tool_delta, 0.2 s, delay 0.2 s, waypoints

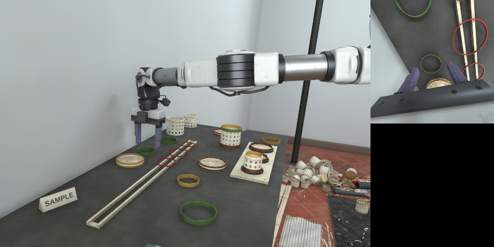R -113 318 942, 0 100 0, 89 0 -45, 69. Base. Camera 357, 1 25 97, 100 -5 0

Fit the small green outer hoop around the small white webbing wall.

R500499503500500500500 B501500500
